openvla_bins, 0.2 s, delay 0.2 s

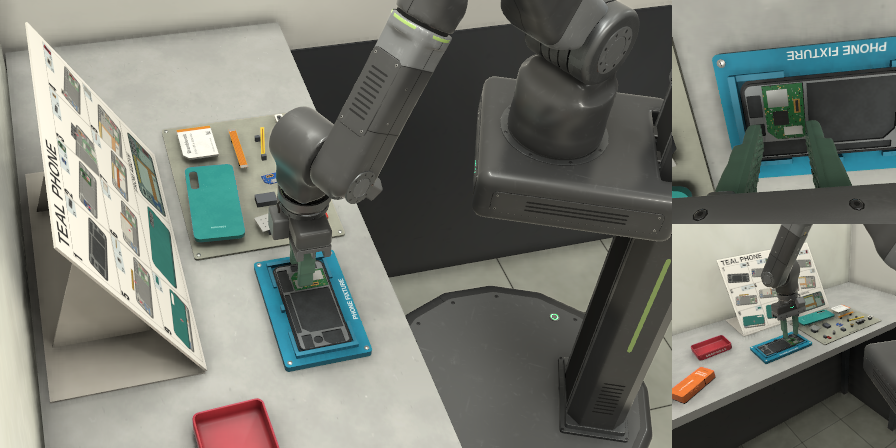R -48 59 1386, -6 70 71, 27 70 -67, 33. Camera 1060, 6 -71 -71

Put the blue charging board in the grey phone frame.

124 115 140 126 148 148 76
